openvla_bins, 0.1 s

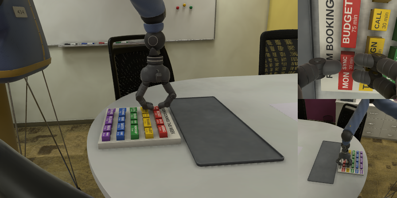R 27 37 983, 2 96 29, -100 4 -7, 17, tips 0 -21 158, 15 19 159, -15 19 160. Base. Camera 359, -3 -96 -29

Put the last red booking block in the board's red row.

128 126 127 128 128 128 36 128 128 128 128 128 128 128 128 128 128 128 128
